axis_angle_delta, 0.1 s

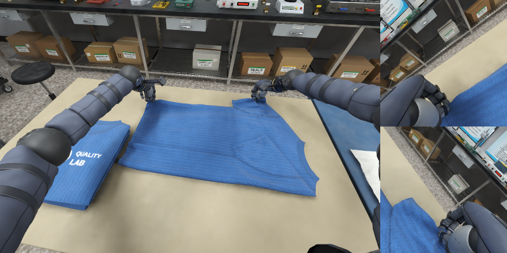R 714 -401 32, 10 1 -99, 98 17 10, 0, tips 17 50 119, 21 61 126, 5 54 124, -13 51 121, -28 53 109. L 747 94 47, 2 -1 -100, -98 19 -2, 0, tips 17 -50 120, 20 -62 126, 4 -55 124, -12 -51 122, -28 -53 110. Base. Head -7 49. Camera 128 -10 550, 66 -8 -75, -12 -99 0

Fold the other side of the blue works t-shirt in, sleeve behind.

right position: -0.5 0.2 1.5; rotation: 0.05 0.20 -0.98 1.5; thumb: 0.3 2.5 -1.7; index: -0.1 -2.7 -1.2; middle: 0.0 -1.0 -0.5; ring: 0.0 0.0 0.0; little: 0.0 0.0 0.0
left position: -0.2 0.0 0.6; rotation: -0.45 -0.47 -0.76 0.1; gripper: 0.0; thumb: 0.4 -2.7 -1.7; index: 0.0 2.7 -1.1; middle: 0.1 1.0 -0.5; ring: 0.0 -0.1 0.0; little: 0.0 0.0 0.0
base: 0.0 0.0 0.0
head: 0.1 0.0
